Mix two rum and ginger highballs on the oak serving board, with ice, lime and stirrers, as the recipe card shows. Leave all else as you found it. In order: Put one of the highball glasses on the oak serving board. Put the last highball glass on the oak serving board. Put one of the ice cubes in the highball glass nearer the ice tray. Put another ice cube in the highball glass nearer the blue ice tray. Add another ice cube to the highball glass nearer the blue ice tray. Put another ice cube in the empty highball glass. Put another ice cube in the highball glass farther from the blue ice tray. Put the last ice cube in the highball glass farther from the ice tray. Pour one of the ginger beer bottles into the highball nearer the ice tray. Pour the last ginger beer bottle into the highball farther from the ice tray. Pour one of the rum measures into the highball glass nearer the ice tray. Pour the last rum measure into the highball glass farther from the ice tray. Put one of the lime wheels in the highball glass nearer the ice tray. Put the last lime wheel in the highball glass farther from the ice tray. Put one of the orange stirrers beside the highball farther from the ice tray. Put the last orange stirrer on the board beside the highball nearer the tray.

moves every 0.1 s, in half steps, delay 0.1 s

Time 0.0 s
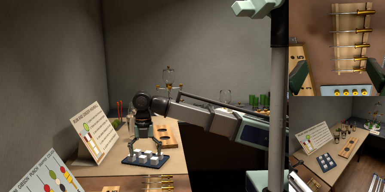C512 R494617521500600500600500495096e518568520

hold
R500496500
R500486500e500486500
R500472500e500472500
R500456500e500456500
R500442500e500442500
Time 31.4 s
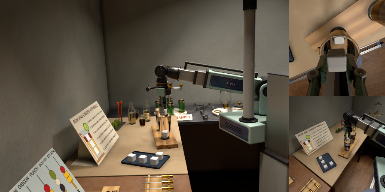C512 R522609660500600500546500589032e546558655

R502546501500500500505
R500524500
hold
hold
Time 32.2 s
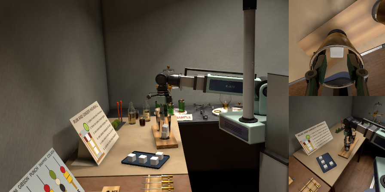C512 R522616660500600500546500589037e546562655

R500438487
R496432470
R489446436500498500500
R482468403500498500512
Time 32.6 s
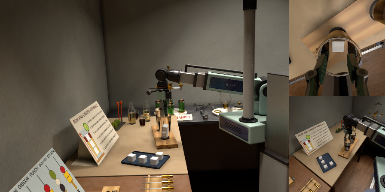C512 R522608658500600500546500589037e546554651

R479496381500498500500
R477514370500498500500
R478528369
R478536369
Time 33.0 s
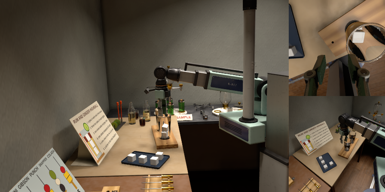C512 R518607639500600500545500589049e542555635

R478544369500498500500
R477550370
R478558375
R479564379498498501500
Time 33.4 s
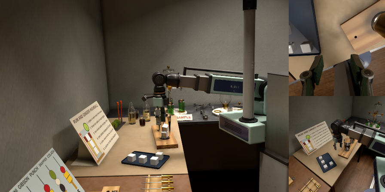C512 R514615616500600501544499590049e539561618

R481572388
R484578399
R488574426498498499500
R491562452
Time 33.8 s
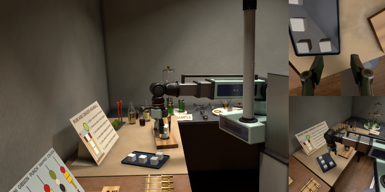C512 R512625601500600500544500590049e536571604

R497540476
R499522489
hold
hold
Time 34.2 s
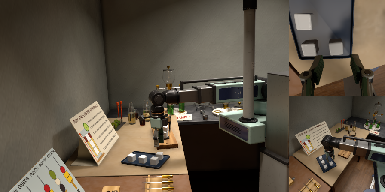C512 R511632596500600500543500590049e535575602

hold
R498514499500496500500
R498530499500494500500
R499552498500492500500
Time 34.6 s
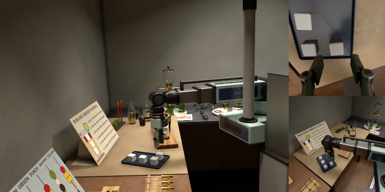C512 R511633596500600500542500591049e535577602

R499566498500492500500
R501564498
R500554500500496500500
R500534500
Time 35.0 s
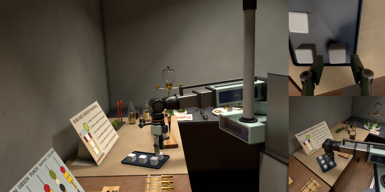C512 R511643596500600500539500592049e535585602

hold
hold
R500502500500500500472
hold
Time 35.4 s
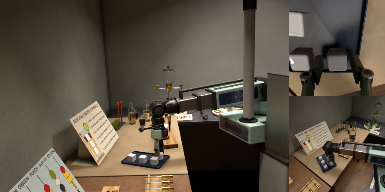C512 R511646596500600500538500592048e535587602

hold
hold
hold
hold
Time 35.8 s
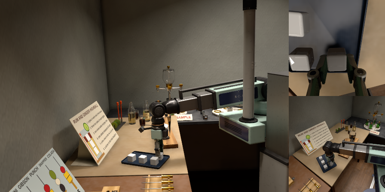C512 R511646596500600500538500592032e535587602

R499476502
R501452504
R503416518
R506392535
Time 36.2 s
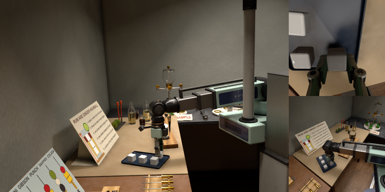C512 R511641596500600500538500592032e535582602

R512382560
R514382579
R518392597
R520400610
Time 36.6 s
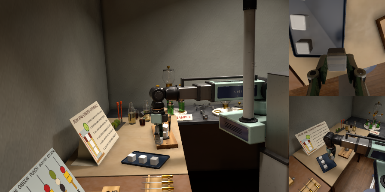C512 R512623606500600500538500592032e537566612

R521412619
R523420628
R524430632
R525438636
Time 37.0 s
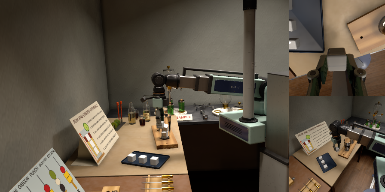C512 R516609625500600499538501592032e541555628

R525450641
R525464641
R525488635
R521514621
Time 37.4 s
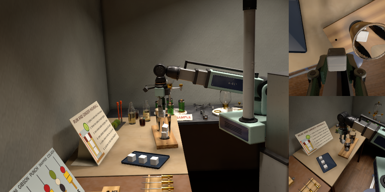C512 R520601647500600499538501592032e544550646

R515550586
R509578548502500501500
R505586520
R503574505502500501510
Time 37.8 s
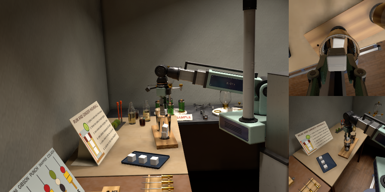C512 R522611660500600500538500592032e546558655

R501548502500500500505
hold
R500510500
hold
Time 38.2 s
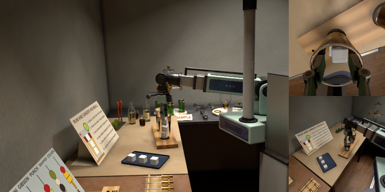C512 R522617661500600500538500592037e546563655

hold
hold
hold
R500480500
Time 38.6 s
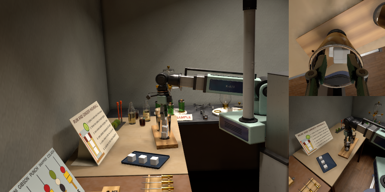C512 R522617661500600500538500592037e546563655

R499458498
R491438487
R479432473500502500500
R458446444500504500500
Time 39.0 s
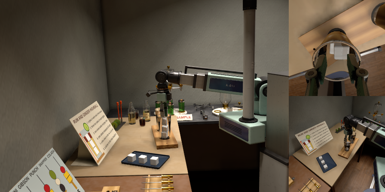C512 R522610660500600500538500592037e545556654

R439468417500506500512
R426490397500508500500
R420506389500508500500
R419518387500510500500
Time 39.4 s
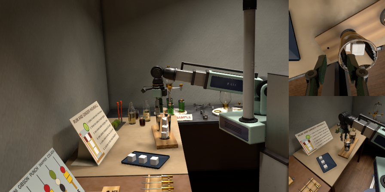C512 R512605647500600500541500591041e535553642

R419526387500510500500
R419534387499510502500
R421538387499508502500
R420544389498508501500
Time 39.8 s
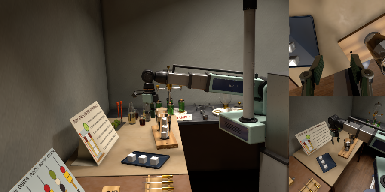C512 R499609629500600501546499589049e522557627

R422546390498510499500
R421552392498510499500
R425558395500510500500
R429566400499508502500
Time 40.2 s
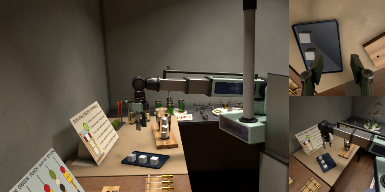C512 R486617611501600500551499586049e509563612

R437572411499508502500
R451570432
R467562455
R484540477
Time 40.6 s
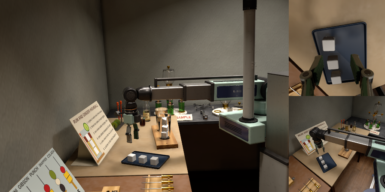C512 R476629597500600500554500584049e501573601

R493522490
hold
hold
hold
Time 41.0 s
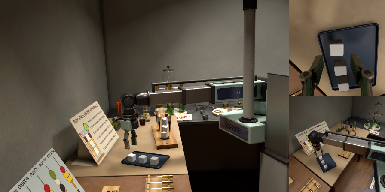C512 R475632596500600500554500584049e500575600

hold
R500514500500502500500
R501530498
R501552498
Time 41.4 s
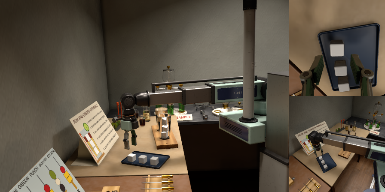C512 R475634596500600500555500584049e500577600

R501564498500502500500
R500562500
R500552500
R502534501
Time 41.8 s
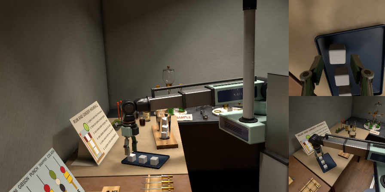C512 R475643595500600500555500583049e500585600

hold
hold
R500502500500500500472
hold
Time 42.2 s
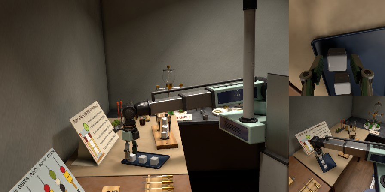C512 R475646595500600500556500583049e500587600

hold
hold
hold
hold
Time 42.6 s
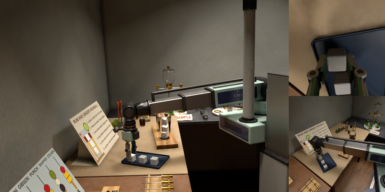C512 R475646595500600500556500583032e500587600

hold
hold
R501480502
R501460511
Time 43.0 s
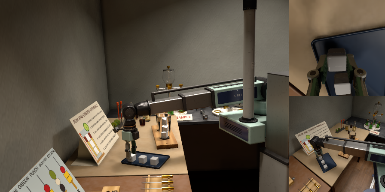C512 R475646595500600500556500583032e500587600

R501436538
R503424568
R509422596
R515426613
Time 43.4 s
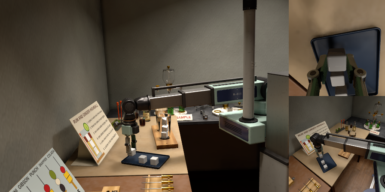C512 R476636602500600500556500583032e501577608

R520430623
R526434626
R529438627
R533442629
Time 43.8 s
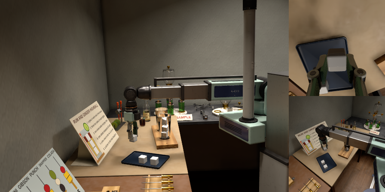C512 R479625621500600500556500583032e505568625

R540446628
R544448627
R548450627
R553452626
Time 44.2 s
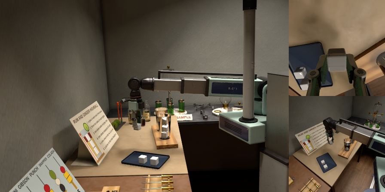C512 R486615644500600500556501583032e511560642

R555454625
R560456624
R564460623
R568462622
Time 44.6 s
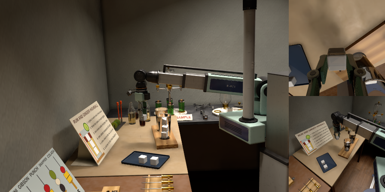C512 R495608664499600500556501583032e520554659

R573466619
R578470619
R583474616
R586484611
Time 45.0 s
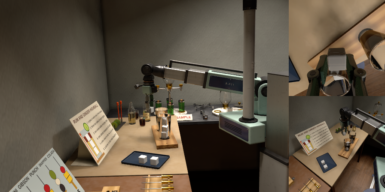C512 R506603681499600500556501583032e531550675

R580502596
R569522577
R546550549
R526572526
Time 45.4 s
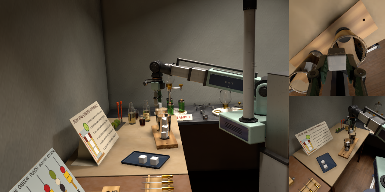C512 R519605697499600500556501583032e541552686

R512578510
R503568503500500500510
R502546499500500500505
hold
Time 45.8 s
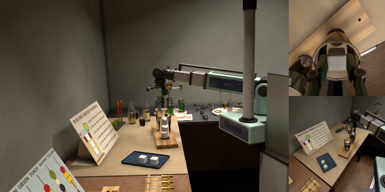C512 R520615698500600500555500583032e543562687

hold
hold
hold
R500478500
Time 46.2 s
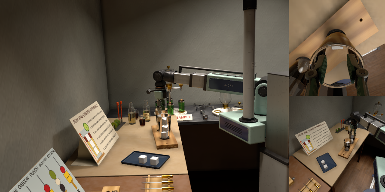C512 R520617698500600500555500583037e543563687

R497454497
R487438486
R474438467
R455456435
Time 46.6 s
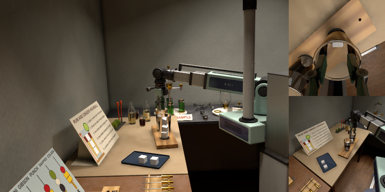C512 R519610697500600500556500583037e541556685

R440476405500498500512
R430496382500496500500
R429508371
R433516366500496500500
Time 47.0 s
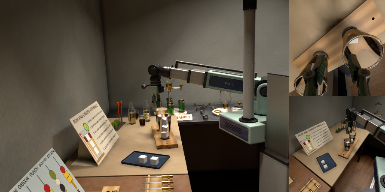C512 R510606682500600500555500584049e532554671

R438522363
R443528360498496499500
R447532360
R452534359498496499500
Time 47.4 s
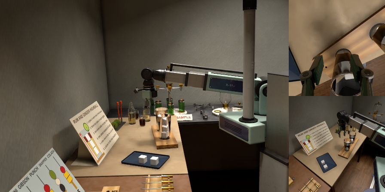C512 R500610660500600501553499585049e523557653

R458534359
R463536356499496502500
R467538355
R474540355499496502500
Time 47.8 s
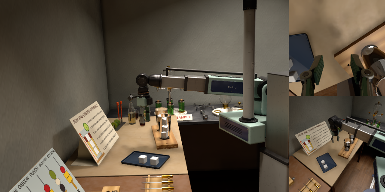C512 R492616635500600501551499586049e517562633

R478540356
R482542355498496499500
R488544355498496499500
R494546357
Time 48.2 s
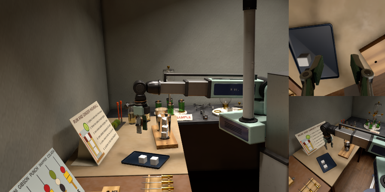C512 R489622614500600501550499587049e514568614

R499548362
R502544386498498499500
R504538414
R504526449
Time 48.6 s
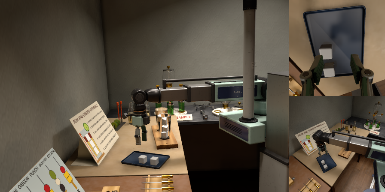C512 R489630593500600500549500587049e513574597

hold
hold
hold
hold
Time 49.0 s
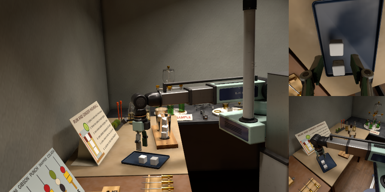C512 R489632589500600500548500588049e514575595

R500514500
R500530500
R501552498
R501566498
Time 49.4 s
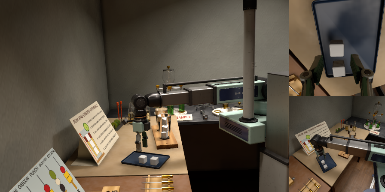C512 R489635589500600500548500588049e514579595

R501564498
R500554500
R500534500
hold
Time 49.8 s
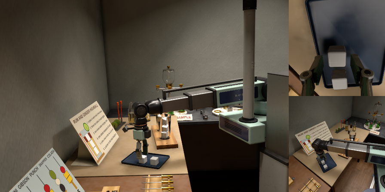C512 R490644589500600500548500588049e514586595

hold
R500502500500500500472
hold
hold
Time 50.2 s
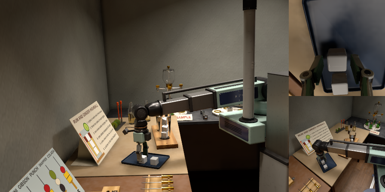C512 R489646589500600500548500588049e514587595

hold
hold
hold
hold
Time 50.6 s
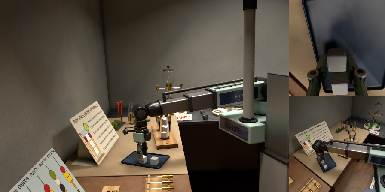C512 R489646589500600500548500588032e514587595

hold
R499478504
R499458512
R497436539
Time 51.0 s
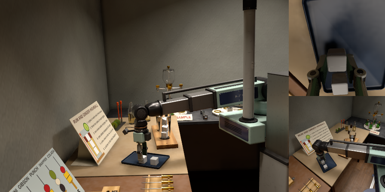C512 R489644589500600500548500588032e513585595

R496426570
R497422597
R500424615
R503430624
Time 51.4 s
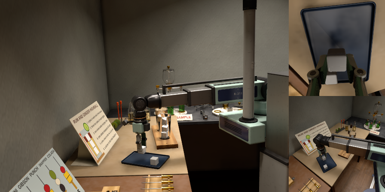C512 R489633600500600499548500588032e513575607

R508436629502500501500
R513440633
R518442632
R521446633
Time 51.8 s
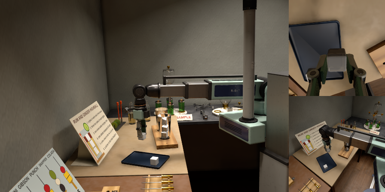C512 R491621623500600500548500588032e515566624

R524448632
R530450634
R534452633
R538454634
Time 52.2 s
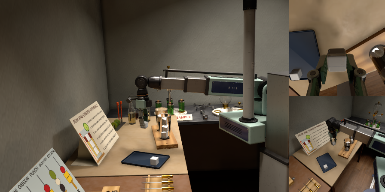C512 R495613644500600500548500588032e520559642

R542456633
R547460632
R552462630
R556466629
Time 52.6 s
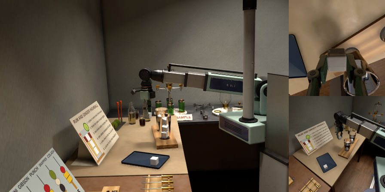C512 R502606666500600500548500588032e526553660

R560468628
R565474625
R570484623
R568500610
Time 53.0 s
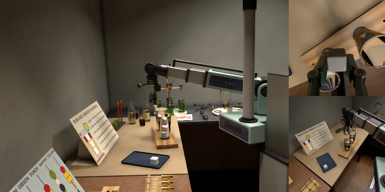C512 R512602686500600500548500588032e535550677

R561520591
R541548560
R522572531
R509578513
